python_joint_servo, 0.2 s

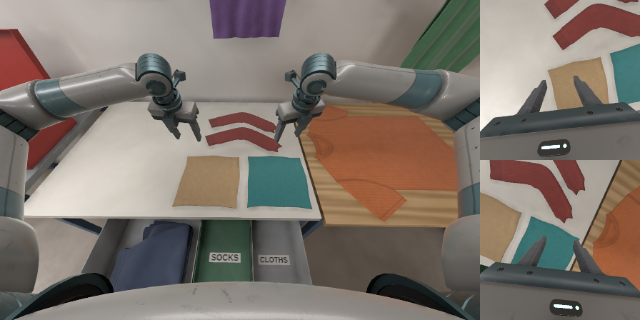R joints 91 42 -87 120 78 -90 62, 585 -177 369, 26 0 -97, 26 -96 7, 71. L joints 87 44 -81 121 77 -94 68, 580 194 369, 25 0 -97, -12 -99 -3, 70. Torso joints 695. Base. Head 0 51. Camera 132 0 794, 62 0 -78, 0 -100 0
right.servo_j([1.595, 0.725, -1.515, 2.088, 1.363, -1.568, 1.087])
right.gripper.move(0.071)
left.servo_j([1.516, 0.763, -1.410, 2.107, 1.344, -1.632, 1.190])
left.gripper.move(0.070)
torso.move(0.695)
base.move(0.000, 0.000, 0.000)
head.move(0.001, 0.898)

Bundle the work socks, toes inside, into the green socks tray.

right.servo_j([1.590, 0.701, -1.518, 2.027, 1.346, -1.564, 1.086])
right.gripper.move(0.068)
left.servo_j([1.512, 0.733, -1.414, 2.037, 1.324, -1.623, 1.167])
